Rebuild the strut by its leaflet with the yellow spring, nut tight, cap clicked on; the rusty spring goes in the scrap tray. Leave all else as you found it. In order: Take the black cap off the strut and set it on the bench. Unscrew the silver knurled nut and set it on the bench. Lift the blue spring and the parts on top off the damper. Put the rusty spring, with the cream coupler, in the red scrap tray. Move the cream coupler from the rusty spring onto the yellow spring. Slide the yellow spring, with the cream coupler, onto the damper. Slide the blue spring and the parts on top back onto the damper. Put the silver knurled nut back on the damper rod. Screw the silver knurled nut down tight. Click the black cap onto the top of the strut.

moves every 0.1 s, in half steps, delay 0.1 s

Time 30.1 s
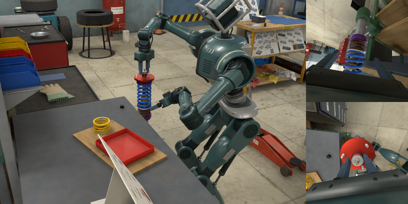C526 R488658672500600500580500560039e512599743 L506701655438559552435500424105e542663552

R500500500500588500500
R500500500498564501500
R501500502500534500500
R500500500500512500500
hold
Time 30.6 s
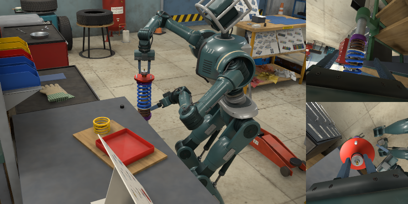C526 R488658672500600500600500503039e513596742 L506701656438559552435500424105e542664552

R500500500
R500500500500498500482
hold
hold
hold
R498500501500494500500
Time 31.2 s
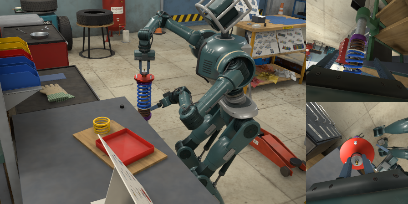C526 R489658672500600500600500503030e513596742 L506701656438559552435500424105e542664552

R498500501500470500500
R498500501500442500500
R498500501500416500500e498506501
R498500501500400500500
R498500501502392499500
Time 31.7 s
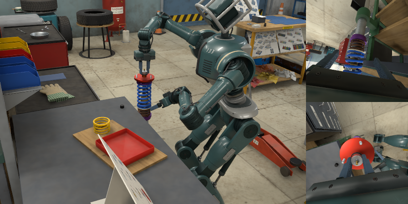C526 R489658672500600500590500543030e513598743 L506701655438559552435500424105e542664552

R498500501502390499500
R498500501502392499500
R498500501503392500500e496508498
R498500501503390500500
R498500501503390500500
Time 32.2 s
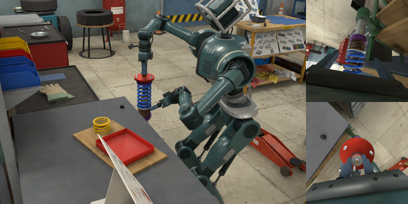C526 R489658672500600499509501600030e512602744 L506701655438559552435500424105e542663552

R498500501503392500500
R498500501503392500500
R498500501503390500500e497504497
R498500501503390500500
R498500501504390502500
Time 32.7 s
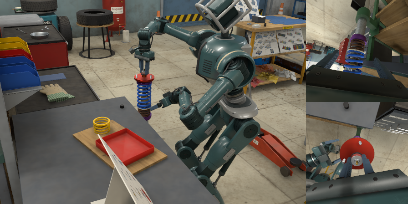C526 R489658672501600499413501549030e511606744 L506701655438559552435500424105e542664552

R498500501504392502500
R498500501501392502500
R498500501501390502500e499502498
R498500501501390502500
R498500501501390502500
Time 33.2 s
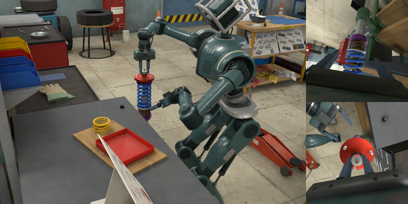C526 R489658672501600500409500459030e510608744 L506701655438559552435500424105e542663552

R498500501501392502500
R498500501501392502500
R498500501501390502500
R498500501501390502500e499504498
R498500501501392502500
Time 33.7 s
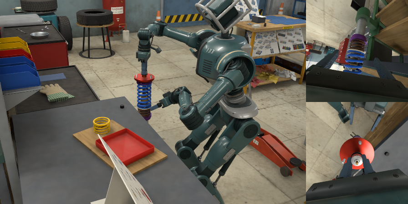C526 R489657672501600499490499401030e509611744 L506701655438559552435500424105e542663552

R498500501501396502500
R498500501501412502500 L500500500
R498500501501434502500
R498500501501464502500
R498500501501488502500
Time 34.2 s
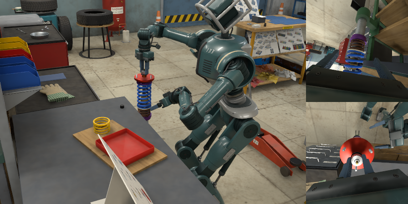C526 R489657672501600499569499428030e509613744 L506701655438559552435500424105e542663552

hold
hold
R498500501501502502510
R498500501501502502509
hold
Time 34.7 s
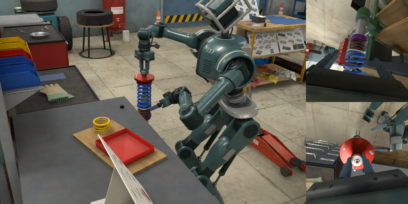C526 R488657672501600500573499432034e509613744 L506701655438559552435500424105e542663552

hold
R499500498500506500500
R499500498500530500500
R500500500500558500500e502488499
R502500499500582500500
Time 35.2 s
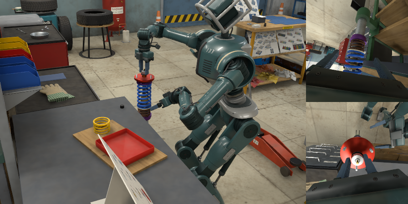C526 R488657672500600500561500421039e509613743 L506701655438559552435500424105e542663552

R501500502498600501500
R500500500498608501500
R500500500500610500500e502488499
R500500500500610500500
R500498500498608501500
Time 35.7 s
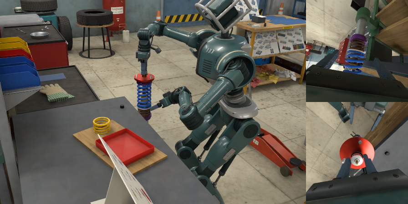C526 R488657672500600500469500405039e509610744 L506701655438559552435500424105e542663552

R500500500498608501500e504486502
R500500500498610501500
R500500500498610501500
R500500500500608500500
R500500500500608500500
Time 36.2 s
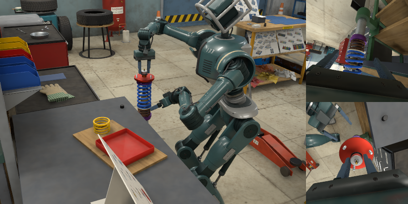C526 R488657672500600500402500479039e510607744 L506701655438559552435500424105e542663552

R500500500498608501500e504486502
R500500500498610501500
R500500500498610501500
R500500500498608501500e504486499
R500500500500608500500
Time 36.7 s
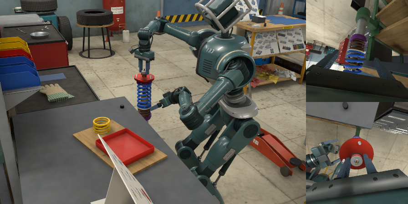C526 R488657672500600500432500574039e510605744 L506701655438559552435500424105e542663552

R500498500500610500500
R500500500498610501500
R500500500498608501500e506484500
R500500500498608501500
R500500500500608500500
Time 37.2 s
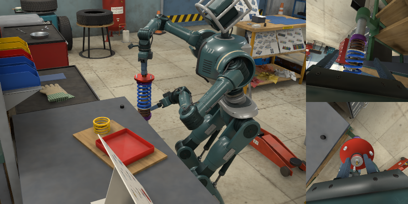C526 R488657672500600500530500596039e512601743 L506701655438559552435500424105e542663552

R501500502500608500500
R500500500498610501500e506482498
R500500500498606501500
R500500500500588500500
R500500500500566500500
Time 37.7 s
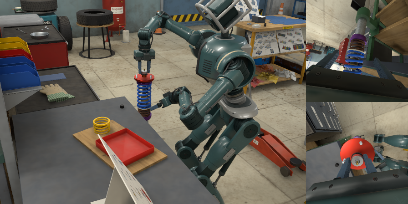C526 R488657672500600500597500526039e513597743 L506701655438559552435500424105e542663552

R500500500500536500500
hold
hold
R500500500500498500482
hold
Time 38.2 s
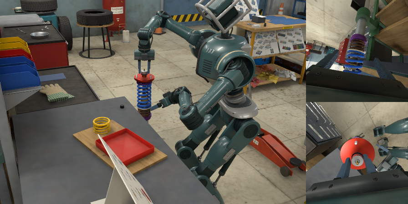C526 R488657672500600500600500503038e513596742 L506701655438559552435500424105e542663552

hold
hold
R497500500500494500500
R497500500500470500500
R497500500500442500500
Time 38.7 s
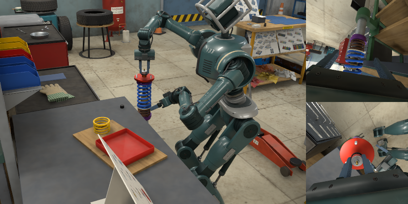C526 R489657672500600500600500508030e513596742 L506701655438559552435500424105e542663552

R497500500500416500500e498506501
R499500498500398500500
R499500498500392500500
R499500498502392499500
R500500500502390499500
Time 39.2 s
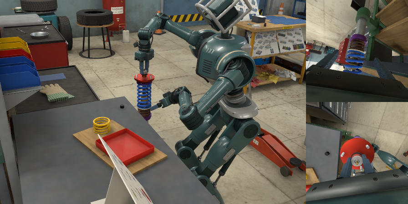C526 R488657672500600500558500582030e512599743 L506701656438559552435500424105e542663552

R500500500502390499500
R500500500502392499500e497508500
R500500500503392500500
R498500501503390500500
R498500501503390500500
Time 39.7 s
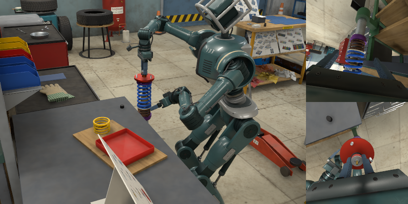C526 R488657672500600499459501591030e511603744 L506701655438559552435500424105e542664552

R498500501503390500500
R498500501503392500500e496504495
R498500501504392502500
R498500501504390502500
R497500503503390500500
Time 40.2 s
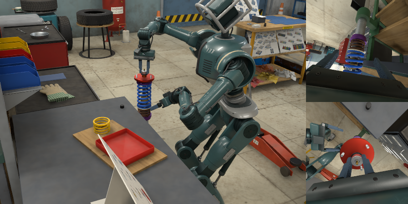C526 R489657672501600499400501510030e510606744 L506701655438559552435500424105e542663552

R497500503501390502500
R497500503501392502500e499504498
R497500503503392500500
R497500503501390502500
R496500501501392502500
